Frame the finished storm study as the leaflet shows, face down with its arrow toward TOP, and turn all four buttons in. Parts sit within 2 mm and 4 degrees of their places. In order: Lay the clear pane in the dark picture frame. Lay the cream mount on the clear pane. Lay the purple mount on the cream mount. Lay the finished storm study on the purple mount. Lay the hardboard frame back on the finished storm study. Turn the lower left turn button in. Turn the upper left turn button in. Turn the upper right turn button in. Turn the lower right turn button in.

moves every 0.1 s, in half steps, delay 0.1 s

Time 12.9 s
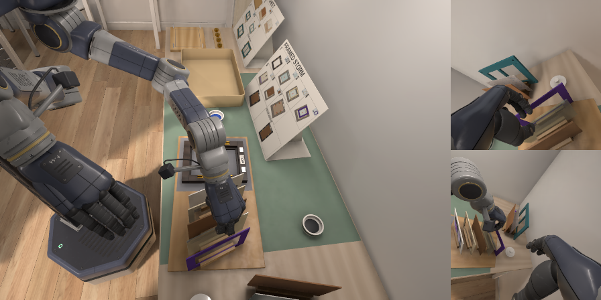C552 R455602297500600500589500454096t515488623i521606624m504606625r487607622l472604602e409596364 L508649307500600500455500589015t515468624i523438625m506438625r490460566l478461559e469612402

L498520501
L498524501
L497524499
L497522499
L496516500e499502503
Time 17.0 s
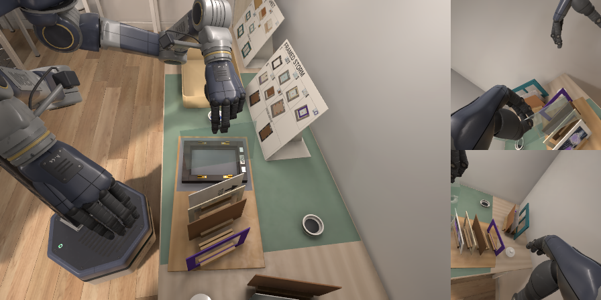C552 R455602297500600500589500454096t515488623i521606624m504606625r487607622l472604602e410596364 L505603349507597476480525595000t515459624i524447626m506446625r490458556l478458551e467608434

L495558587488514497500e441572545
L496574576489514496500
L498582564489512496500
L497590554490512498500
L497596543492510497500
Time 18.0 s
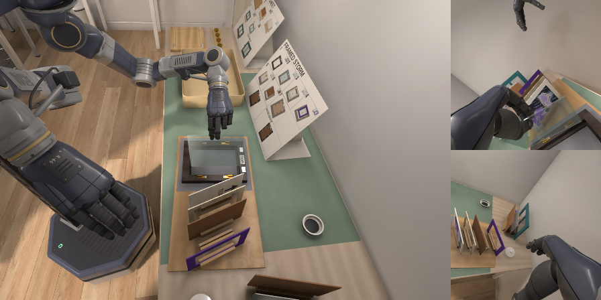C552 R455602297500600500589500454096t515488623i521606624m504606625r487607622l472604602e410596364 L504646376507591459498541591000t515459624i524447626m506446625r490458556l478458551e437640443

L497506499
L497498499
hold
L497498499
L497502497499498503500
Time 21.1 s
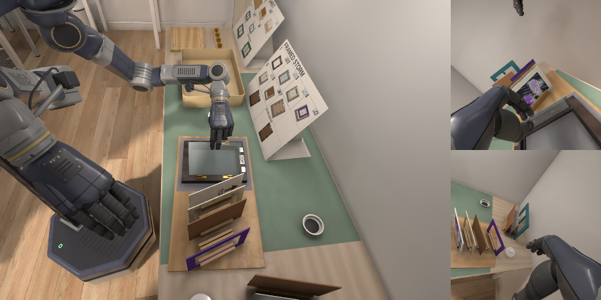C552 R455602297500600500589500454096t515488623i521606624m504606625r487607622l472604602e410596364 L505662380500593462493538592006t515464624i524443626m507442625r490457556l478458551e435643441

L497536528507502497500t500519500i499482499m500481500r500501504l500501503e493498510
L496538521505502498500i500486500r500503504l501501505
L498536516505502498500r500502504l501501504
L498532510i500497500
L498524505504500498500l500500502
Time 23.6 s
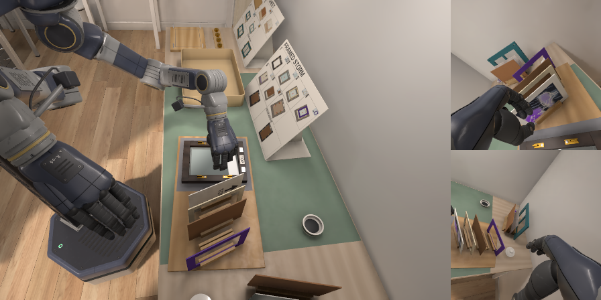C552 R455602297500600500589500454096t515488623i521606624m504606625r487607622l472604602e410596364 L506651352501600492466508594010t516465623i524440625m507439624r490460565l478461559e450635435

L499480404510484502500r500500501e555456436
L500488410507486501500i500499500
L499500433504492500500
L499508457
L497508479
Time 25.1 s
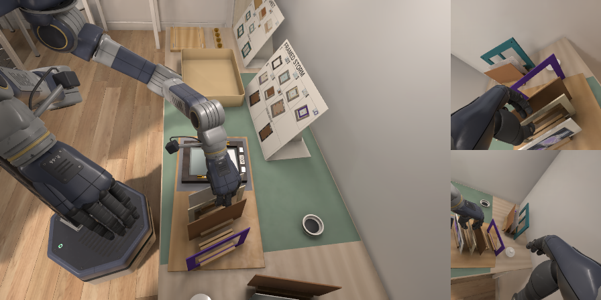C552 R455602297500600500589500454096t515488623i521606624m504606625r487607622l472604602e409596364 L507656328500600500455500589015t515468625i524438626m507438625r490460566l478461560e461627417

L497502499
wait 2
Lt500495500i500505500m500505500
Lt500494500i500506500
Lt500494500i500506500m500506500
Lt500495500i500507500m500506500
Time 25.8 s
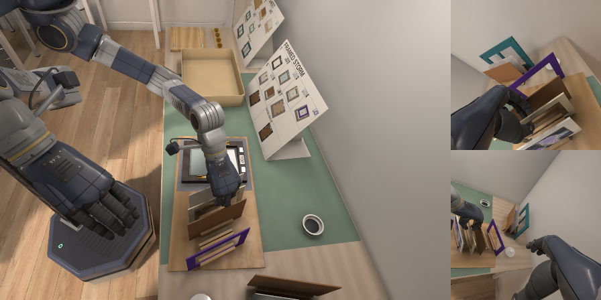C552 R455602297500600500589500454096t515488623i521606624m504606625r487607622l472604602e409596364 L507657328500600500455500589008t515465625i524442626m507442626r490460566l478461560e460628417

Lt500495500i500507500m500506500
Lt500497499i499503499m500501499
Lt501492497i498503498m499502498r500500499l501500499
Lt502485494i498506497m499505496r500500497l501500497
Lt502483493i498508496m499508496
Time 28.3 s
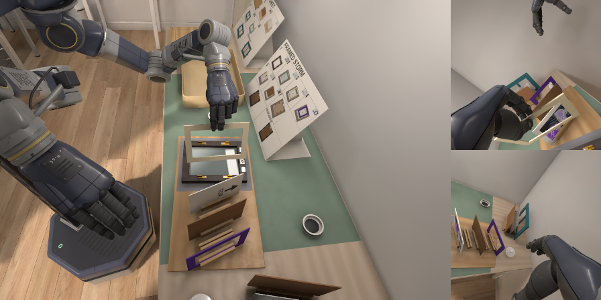C552 R455602297500600500589500454096t515488623i521606624m504606625r487607622l472604602e410596364 L505624367508594468489533594000t515459624i524447625m506446625r490457556l478459551e452630439

L498592549489512496500e444548503
L496592537492510497500e453538497
L498576521
L497554508500502500500
L496526502
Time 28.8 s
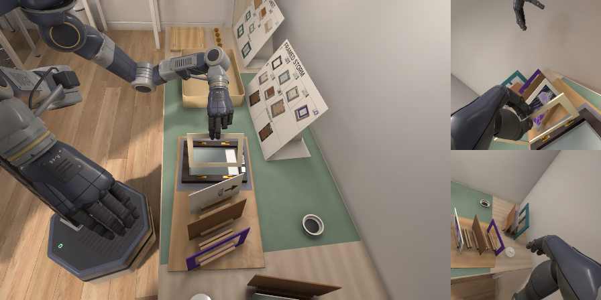C552 R455602297500600500589500454096t515488623i521606624m504606625r487607622l472604602e410596364 L504647377507591459498541591000t515459624i524447625m506446625r490457556l478459551e438642439

L497506499
hold
hold
L497508499499498498500
L495518498500496496500
L495524498500496496500
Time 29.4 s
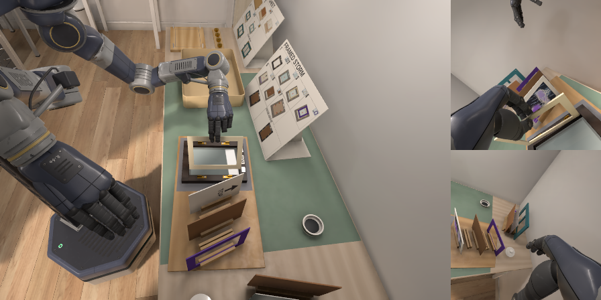C552 R455602297500600500589500454096t515488623i521606624m504606625r487607622l472604602e410596364 L504650377507591460498541591000t515459624i524447625m506446625r490457556l478459551e436643438

L497522499
L495514498
L493504499
L491498500t501485494l500499500
L488498499
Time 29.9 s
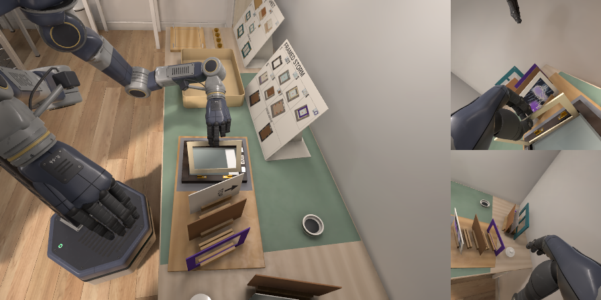C552 R455602297500600500589500454096t515488623i521606624m504606625r487607622l472604602e410596364 L504655377510591460497541591000t515459624i524447625m506446625r490457556l478459551e432646437

L493502499500500504500
L502506499500500509500
L508510499500500509500
L510514498500500509500
hold
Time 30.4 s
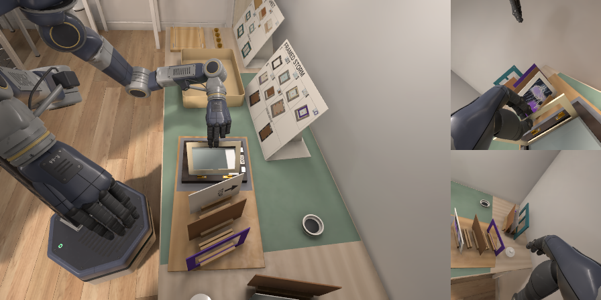C552 R455602297500600500589500454096t515488623i521606624m504606625r487607622l472604602e410596364 L504656377505591459495541591000t514459624i524447625m506446625r490457556l478458551e433646437

L497502499
hold
hold
L498500501t501488496i499506498m500506497
L500502504503500501500t500496499i500502499m500502499
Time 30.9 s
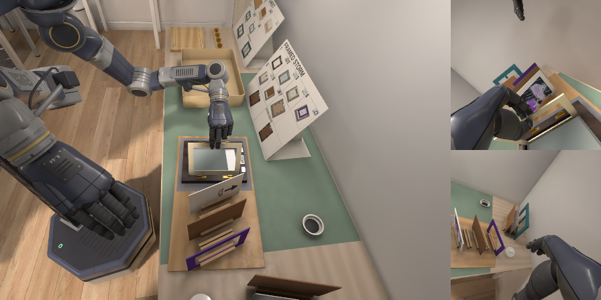C552 R455602297500600500589500454096t515488623i521606624m504606625r487607622l472604602e410596364 L505657377503591459494541591000t514459624i524447625m506446625r490457556l478458551e434645437

L499508513504502500500t500501500i500499500m500499500
L499518522506502499500t500502500i500498500m500498500
L499528529506500499500t500503500i500497500m500497500
L498534531506500499500t500504500i500496500m500496500
L497536528507502501500t500512500i500488500m500488500r500502504l501502503
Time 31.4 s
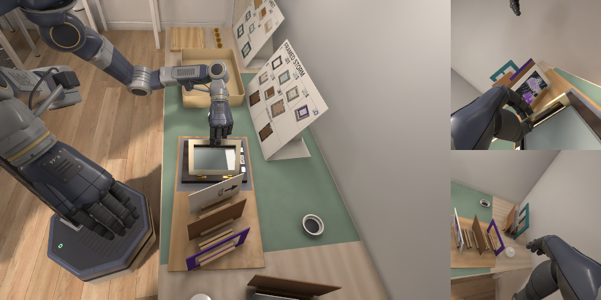C552 R455602297500600500589500454096t515488623i521606624m504606625r487607622l472604602e410596364 L505663383503593463495537593004t514463624i524444625m506443625r490457556l478458551e434645438

L497536523507502501500t501519500i500482500m500481500r500501503l500501503e498498510
L498536516t501518500i500482500m500483500r500502506l501502505e497498508
L498534510504500500500r500501504l500501503
L497530503504500500500r500500504
L498524501504502498500r500500502l500500502
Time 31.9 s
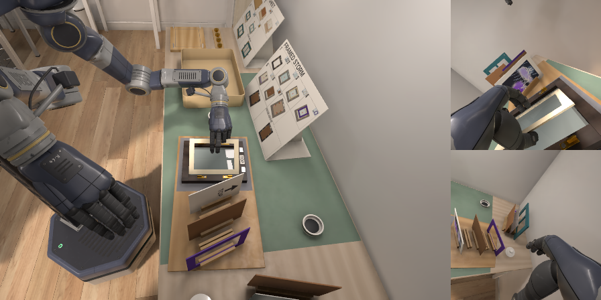C552 R455602297500600500589500454096t515488623i521606624m504606625r487607622l472604602e410596364 L505673388501595468495532595046t515484624i524423625m506423625r490459562l478460556e432645439

L496518506r500500502
L496510515r500500502
L496502521r500500502l501500502
L496498521r500501501
L497498512r500501501
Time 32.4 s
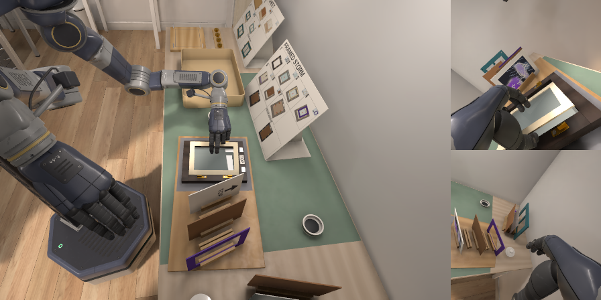C552 R455602297500600500589500454096t515488623i521606624m504606625r487607622l472604602e410596364 L505677391502595469496531595048t515485624i524422625m506422625r490459565l479461559e432645439

Lt500499500
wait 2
L497500499
hold
L499500492
L498500486
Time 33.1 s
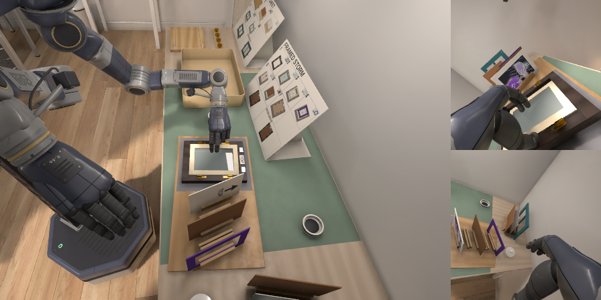C552 R455602297500600500589500454096t515488623i521606624m504606625r487607622l472604602e410596364 L505677392502595469496531595047t515484624i524422625m506422625r490460566l479460559e431645439

L497498484
L497496484
L498496490
L498494496
hold
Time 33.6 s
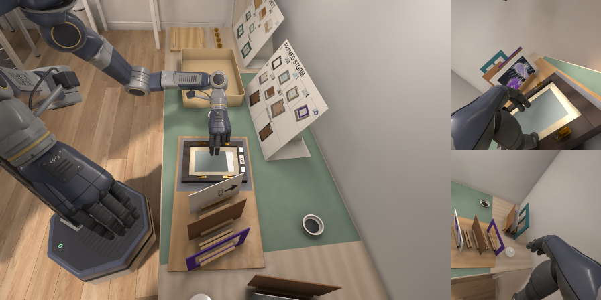C552 R455602297500600500589500454096t515488623i521606624m504606625r487607622l472604602e410596364 L505677389502595469496531595047t515484624i524422625m506422625r490460566l479460559e432646438

hold
hold
L496480495t500492500i500508500m500508500
L496458486501498502500t500488500i500512500m500512500
L500442461503494501500t500489500i500512500m500512500
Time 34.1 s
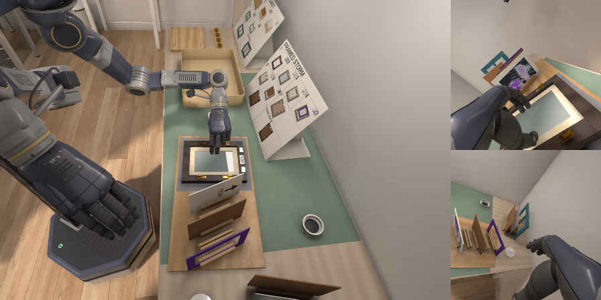C552 R455602297500600500589500454096t515488623i521606624m504606625r487607622l472604602e410596364 L505674388501595469496531595038t515480624i524427625m506427625r490460566l479460559e432646439

L502434434507492501500t500491500i499505500m500505500
L500438415510490502500t500497500i499505500m500504500
L498446407510486502500t500497500i500503500m500503500e536484487
L499452402510486502500t500498499i500503499
L500458402510484502500t500498500i500501500
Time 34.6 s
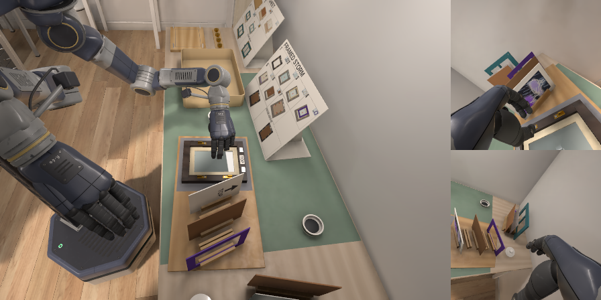C552 R455602297500600500589500454096t515488623i521606624m504606625r487607622l472604602e410596364 L506658368502597477486523596017t515470624i524437625m506437625r490460566l479460559e439643436

L501462397510484502500t500496499i500503499m500502499
L500464395512484501500t500500501i500500501m500500501
L501470397512482501500i500499500m500499500
L500472395512482501500m500499500
L502476394512484501500e552452434
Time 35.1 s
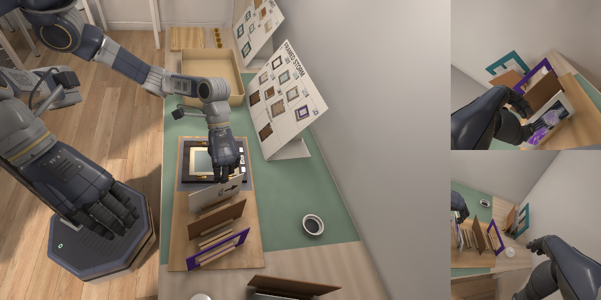C552 R455602297500600500589500454096t515488623i521606624m504606625r487607622l472604602e410596364 L507649340501599488471512595015t515468625i524438625m506438625r490460566l479460559e453635425

L502480394510484502500e547448427
L502484394509484500500
L501490393509486500500
L500498395507490501500
L501508403504492500500
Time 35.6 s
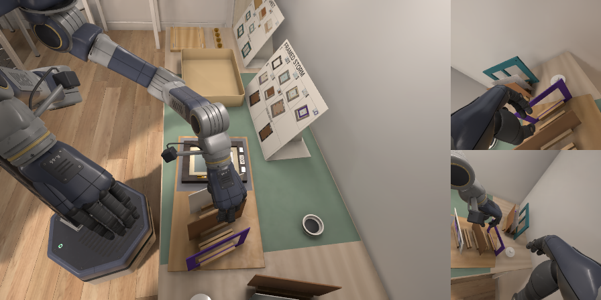C552 R455602297500600500589500454096t515488623i521606624m504606625r487607622l472604602e409596364 L508645310500600498458501591016t515469625i524438625m506438625r490460566l479460559e465621403

L500520430
L500526461
L501518487
L499506498
hold
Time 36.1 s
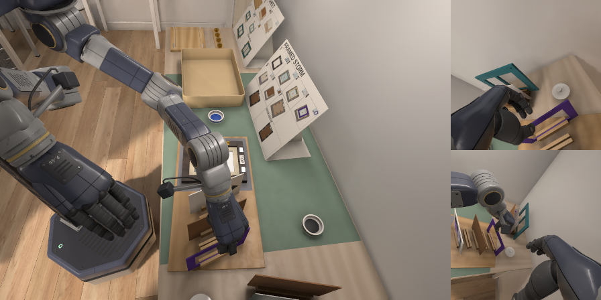C552 R455602297500600500589500454096t515488623i521606624m504606625r487607622l472604602e409596364 L509649297500600500455500589016t515469625i524438625m506438625r490460566l479460559e464615388

hold
hold
hold
L496508502
L496516502
L498522501
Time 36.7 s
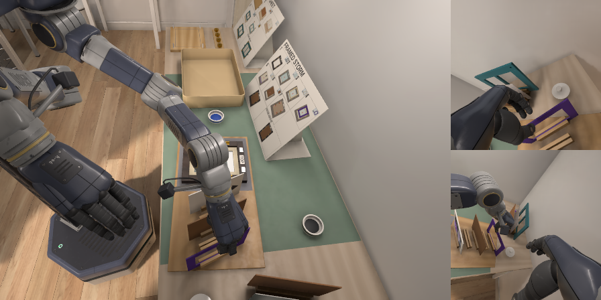C552 R455602297500600500589500454096t515488623i521606624m504606625r487607622l472604602e409596364 L509651297500600500455500589016t515469625i524438625m506438625r490460566l479460559e464616388

L498526501
L497524499
L496518500
hold
L498502501
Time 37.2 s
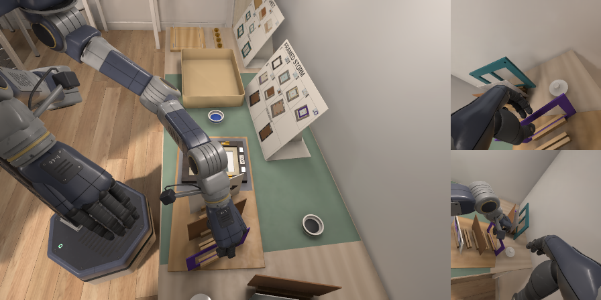C552 R455602297500600500589500454096t515488623i521606624m504606625r487607622l472604602e409596364 L509657297500600500455500589016t515469625i524438625m506438625r490460566l479460559e463619389

hold
hold
Lt500494499i500503500m500504500
Lt500493499i500504500
Li500504500m500505500
Lt500496500i500504500m500505500
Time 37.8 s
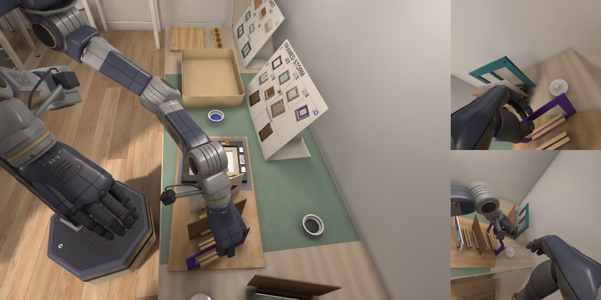C552 R455602297500600500589500454096t515488623i521606624m504606625r487607622l472604602e409596364 L509657297500600500455500589007t515463624i524441625m506441625r490460566l479460559e462619389

Li500504500m500505500
Lt500497500i500504500m500505500
Lt500501500i500505500m500501500
Li500505500m500499500
Lt500495498i499501499m500503498
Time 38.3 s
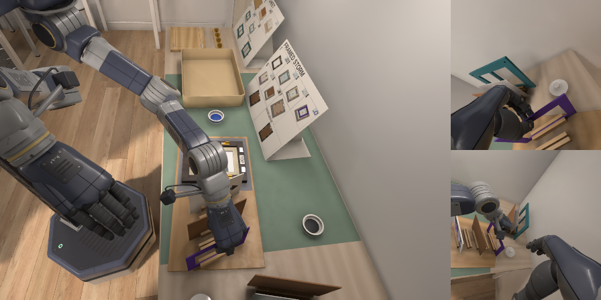C552 R455602297500600500589500454096t515488623i521606624m504606625r487607622l472604602e409596364 L509657297500600500455500589001t515462625i524446626m506446626r490460566l479460559e462619389

Lt501487496i499502498m499506497r500500498l500500498
Lt502481493i498505497m499509496r500500497
Li499507497r500500497l501500497
Lt502484494r500500497
Lr500500497l501500498
Lr500500497l500500498
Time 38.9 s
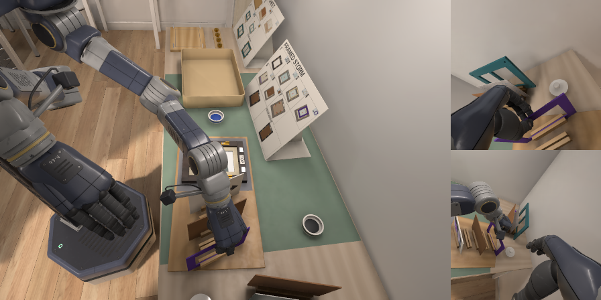C552 R455602297500600500589500454096t515488623i521606624m504606625r487607622l472604602e409596364 L509657297500600500455500589000t515460624i524446625m506447625r490460562l479460556e462619389

Lr500500497l500500498
L498494501
L498478501i498507497r500499497l500499498e508484499
L497458499
L496442502
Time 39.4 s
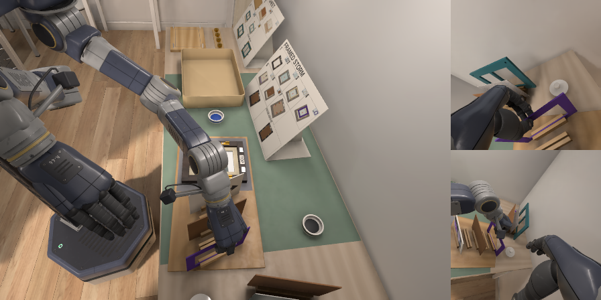C552 R455602297500600500589500454096t515488623i521606624m504606625r487607622l472604602e409596364 L509655297500600500455500589000t515459624i524447625m506447625r491460559l479460553e463618389

L495426504r499499499l500499499
L495410513499502498500
L493400523495506498500
L494400540492510497500r500499499e521474532
L492408556489512496500
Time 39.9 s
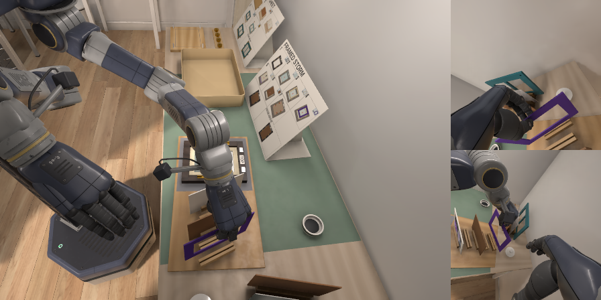C552 R455602297500600500589500454096t515488623i521606624m504606625r487607622l472604602e409596364 L508634299501600497457503590000t515459624i524447625m506447625r490458557l478459552e467611391

L491420574488514497500
L490436587488516497500
L491456598487516495500
L492476606487516495500
L494494610488516497500e477544582
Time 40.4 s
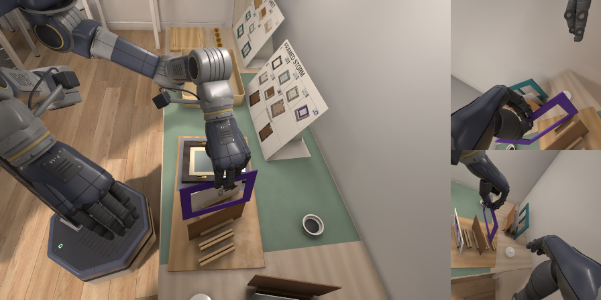C552 R455602297500600500589500454096t515488623i521606624m504606625r487607622l472604602e409596364 L507614320505599485470516594000t515459624i524447625m506447625r490458556l478458551e469613408

L494510610486516497500e467548578
L493524608487516495500e456556569
L493536604487516495500e450558559
L493548599488514497500
L495556594488514497500
